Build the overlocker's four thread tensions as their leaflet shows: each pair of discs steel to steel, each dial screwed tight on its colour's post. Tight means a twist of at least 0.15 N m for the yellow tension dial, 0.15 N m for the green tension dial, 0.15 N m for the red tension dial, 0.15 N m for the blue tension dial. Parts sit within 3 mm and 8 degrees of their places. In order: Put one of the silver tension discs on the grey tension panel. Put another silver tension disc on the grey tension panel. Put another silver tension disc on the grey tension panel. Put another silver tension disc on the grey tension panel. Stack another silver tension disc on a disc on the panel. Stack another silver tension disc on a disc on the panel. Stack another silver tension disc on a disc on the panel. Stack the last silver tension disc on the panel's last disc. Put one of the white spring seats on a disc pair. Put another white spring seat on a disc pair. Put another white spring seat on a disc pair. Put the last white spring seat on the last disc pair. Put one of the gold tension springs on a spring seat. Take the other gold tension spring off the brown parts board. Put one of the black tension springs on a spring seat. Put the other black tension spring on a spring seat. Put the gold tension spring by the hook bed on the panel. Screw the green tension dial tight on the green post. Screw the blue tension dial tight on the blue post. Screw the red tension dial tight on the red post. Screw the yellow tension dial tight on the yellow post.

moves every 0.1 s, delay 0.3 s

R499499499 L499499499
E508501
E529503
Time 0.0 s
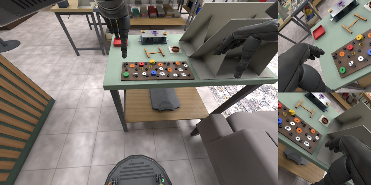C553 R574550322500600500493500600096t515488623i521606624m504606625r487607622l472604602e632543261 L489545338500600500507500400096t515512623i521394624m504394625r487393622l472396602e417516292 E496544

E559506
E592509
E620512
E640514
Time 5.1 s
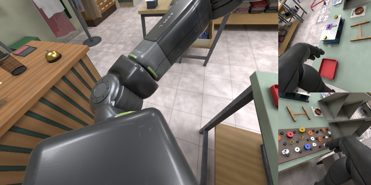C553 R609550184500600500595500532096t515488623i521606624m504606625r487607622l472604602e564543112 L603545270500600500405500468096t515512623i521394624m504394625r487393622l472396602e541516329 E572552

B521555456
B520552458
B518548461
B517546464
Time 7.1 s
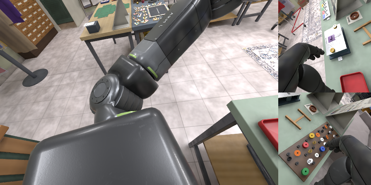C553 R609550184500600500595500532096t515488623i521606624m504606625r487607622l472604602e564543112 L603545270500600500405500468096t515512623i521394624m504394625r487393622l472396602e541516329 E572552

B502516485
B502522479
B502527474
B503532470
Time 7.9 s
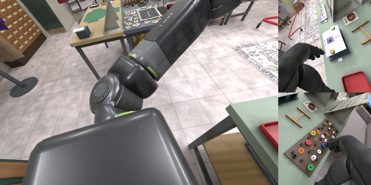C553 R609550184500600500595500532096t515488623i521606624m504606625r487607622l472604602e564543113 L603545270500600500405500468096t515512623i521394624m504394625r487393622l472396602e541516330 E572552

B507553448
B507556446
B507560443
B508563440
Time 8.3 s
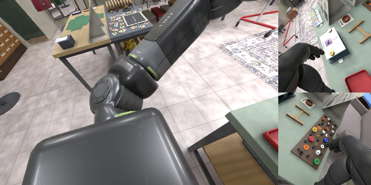C553 R609550184500600500595500532096t515488623i521606624m504606625r487607622l472604602e562543114 L603545270500600500405500468096t515512623i521394624m504394625r487393622l472396602e543516332 E572552

B509566437
B509568435
B509569434
B510571432
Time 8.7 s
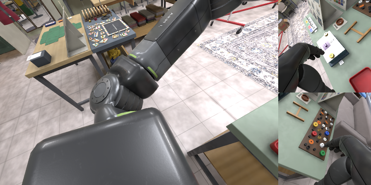C553 R609550184500600500595500532096t515488623i521606624m504606625r487607622l472604602e561543115 L603545270500600500405500468096t515512623i521394624m504394625r487393622l472396602e543516332 E572552

B510572431
B510573430
B510573430
B510572431
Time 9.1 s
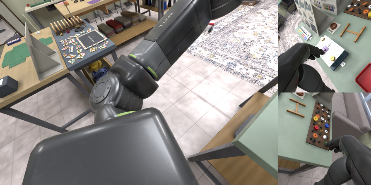C553 R609550184500600500595500532096t515488623i521606624m504606625r487607622l472604602e565543113 L603545270500600500405500468096t515512623i521394624m504394625r487393622l472396602e541516329 E572552

B510572431
B510571432
B509570434
B509568435
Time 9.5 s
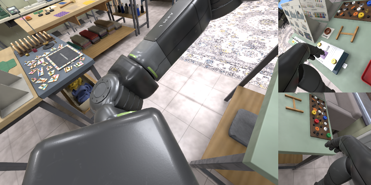C553 R609550184500600500595500532096t515488623i521606624m504606625r487607622l472604602e565543112 L603544270500600500405500468096t515512623i521394624m504394625r487393622l472396602e542516329 E572552

B509565437
B509563440
B508560443
B507558445
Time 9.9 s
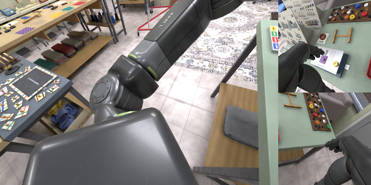C553 R609550184500600500595500532096t515488623i521606624m504606625r487607622l472604602e565543112 L603545270500600500405500468096t515512623i521394624m504394625r487393622l472396602e542516329 E572552

B506554448
B506550451
B505545457
B505542460
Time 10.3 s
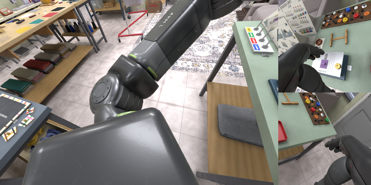C553 R609550184500600500595500532096t515488623i521606624m504606625r487607622l472604602e561543114 L603545270500600500405500468096t515512623i521394624m504394625r487393622l472396602e543516331 E572552

B504538464
B503532469
B503527474
B502522479
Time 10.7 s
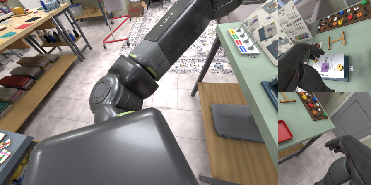C553 R609550184500600500595500532096t515488623i521606624m504606625r487607622l472604602e562543113 L603545270500600500405500468096t515512623i521394624m504394625r487393622l472396602e542516330 E572552

B501518484
B501512489
B501506493
B501503498
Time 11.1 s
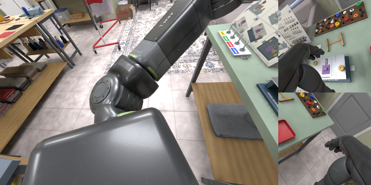C553 R609550184500600500595500532096t515488623i521606624m504606625r487607622l472604602e564543112 L603545270500600500405500468096t515512623i521394624m504394625r487393622l472396602e541516329 E572552

B504506501
B510511502
B516518503
B522525504
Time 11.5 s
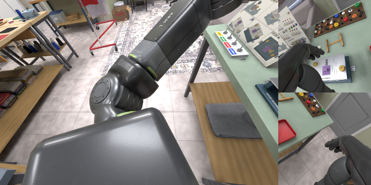C553 R609550184500600500595500532096t515488623i521606624m504606625r487607622l472604602e564543112 L603545270500600500405500468096t515512623i521394624m504394625r487393622l472396602e541516329 E572552

B527531505
B531536505
B535541506
B538545507
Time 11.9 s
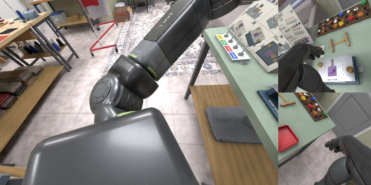C553 R609550184500600500595500532096t515488623i521606624m504606625r487607622l472604602e566543116 L603544271500600500405500468096t515512623i521394624m504394625r487393622l472396602e542516333 E572552

B540547508
B543550508
B545552508
B545552508
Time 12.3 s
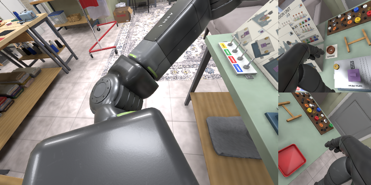C553 R609550184500600500595500532096t515488623i521606624m504606625r487607622l472604602e566543116 L603545270500600500405500468096t515512623i521394624m504394625r487393622l472396602e542516333 E572552

B545553508
B544552507
B543551507
B541547507
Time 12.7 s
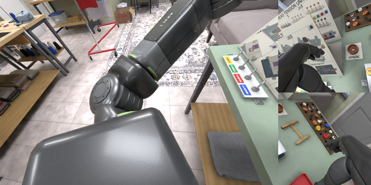C553 R609550184499600500595500532096t515488623i521606624m504606625r487607622l472604602e566543116 L603545270500600500405500468096t515512623i521394624m504394625r487393622l472396602e542516333 E572552

B538544507
B534540506
B530535506
B525530505
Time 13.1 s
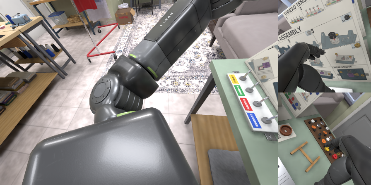C553 R609550184500600500595500532096t515488623i521606624m504606625r487607622l472604602e565543115 L603545270500600500405500468096t515512623i521394624m504394625r487393622l472396602e542516331 E572552

B520524504
B516518502
B510511501
hold
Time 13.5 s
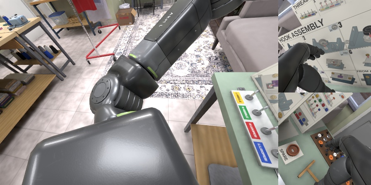C554 R609550184499600500595501532096t515488623i521606624m504606625r487607622l472604602e564543111 L603545270500600500405500468096t515512623i521394624m504394625r487393622l472396602e541516328 E571552

hold
hold
hold
hold
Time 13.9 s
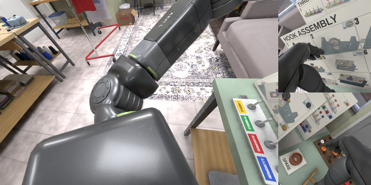C553 R609550184499600500595501532096t515488623i521606624m504606625r487607622l472604602e564543111 L603545270500600500405500468096t515512623i521394624m504394625r487393622l472396602e540516328 E571552

hold
hold
hold
hold
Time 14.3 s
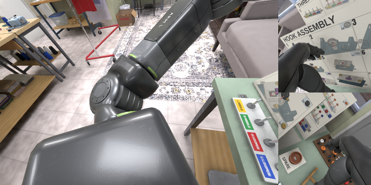C553 R609550184500600500595500532096t515488623i521606624m504606625r487607622l472604602e564543113 L603545270500600500405500468096t515512623i521394624m504394625r487393622l472396602e541516329 E572552

hold
hold
E496499
E480496
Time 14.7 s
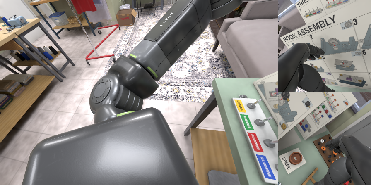C553 R609550184500600500595500532096t515488623i521606624m504606625r487607622l472604602e564543112 L603545270500600500405500468096t515512623i521394624m504394625r487393622l472396602e541516329 E572552

E455491
E425485
E396479
E372475
E353471
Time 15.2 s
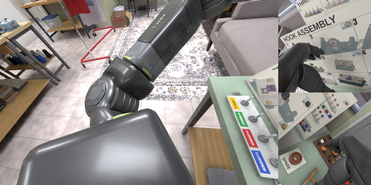C553 R614550196500600500591500542096t515488623i521606624m504606625r487607622l472604602e577543120 L598545281500600500409500458096t515512623i521394624m504394625r487393622l472396602e530516333 E565550

E340469
E335468
E337468
E347470
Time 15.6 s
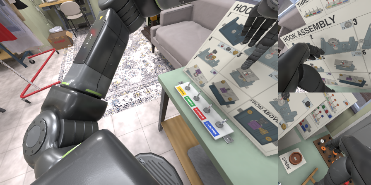C551 R615551259500600500554500584096t515488623i521606624m504606625r487607622l472604602e625543176 L557545323500600500446500416096t515512623i521394624m504394625r487393622l472396602e472517330 E533544

E365474
E388478
E416484
E447490
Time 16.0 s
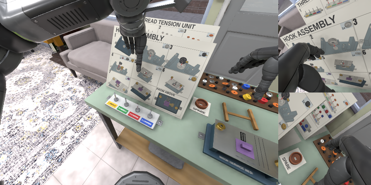C545 R570553323500600500488500599096t515488623i521606624m504606625r487607622l472604602e631545265 L484547335500600500512500401096t515512623i521394624m504394625r487393622l472396602e414519286 E493536

hold
hold
hold
hold
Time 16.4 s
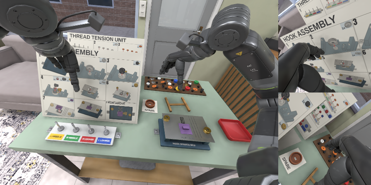C540 R533555341500600500454500589096t515488623i521606624m504606625r487607622l472604602e610547307 L448549322500600500546500411096t515512623i521394624m504394625r487393622l472396602e399520251 E472532

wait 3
Rm500497500
Ri498500500m500480498r500487501l500497502
Ri496500500m501453483r500460494l502476507
Ri495500500m502444459r502439468l506444494
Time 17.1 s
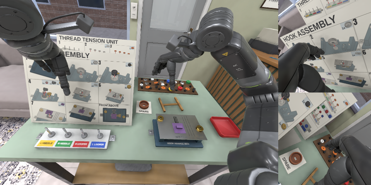C540 R530555341500600500452500588096t515488623i521606624m504606625r487607622l472604602e608547309 L446549321500600500548500412096t515512623i521394624m504394625r487393622l472396602e399521249 E471532

Rm502459454r503448451l507438465
Ri498500500m501483466r502474452l505461454
Rr501495473l502489463
Rl500500487
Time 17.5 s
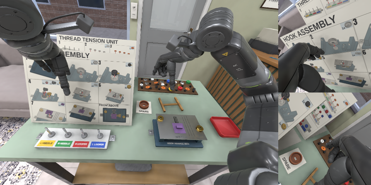C540 R530555341500600500453500588073t515488623i516605624m505547589r489545594l477549597e608547309 L446549321500600500548500412096t515512623i521394624m504394625r487393622l472396602e399521249 E471532

Rt500501500i499499500r500500497l500501495
R502501505499504500500t500506501i499493501l500501498 L494497494
R504504515498511500500t500512501i500489501 L487493487
R507508526497514501500t500514501i500492501 L479489480
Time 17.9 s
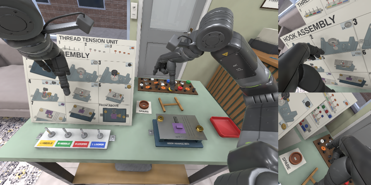C540 R530555341500600500453500588071t515488623i516605624m506543575r490540567l479538562e608547309 L446549321500600500548500412096t515512623i521394624m504394625r487393622l472396602e399521249 E471532

R509512535496515501500t500506500i500494500 L472486474
R512516541496515500500t500503500 L467484469
R512519544497515499500t500511501i500487501m501500498r500500499l501500498 L463482466
R513521546497515499500t500502500i500498500m501500500r500501500l501500500 L462482464e479500461
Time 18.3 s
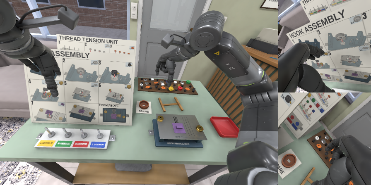C540 R533558352498600495469504595052t515502624i515594625m506543575r490540566l478539560e607548311 L438545313500600500548500412096t515512623i521394624m504394625r487393622l472396602e392521242 E471532

R513523546497515500500 L462482464e481501460
R513526544497515499500r500500501 L463482465e484504463
R512529541497515499500 L462483465e486506463
R509530534497515499500 L462483465e488507464
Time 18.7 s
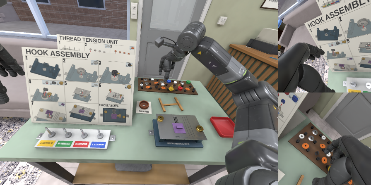C540 R539568372497599489491511599046t515505625i515589625m507543574r490540566l479539560e603551314 L422538299500600500548500412096t515512623i521394624m504394625r487393622l472396602e383522225 E471532

R506531524497515498500 L462484464e490507463
R503525513498514498500 L462483464
R502519505498513499500 L461484464
R501510501499508499500 L461485464
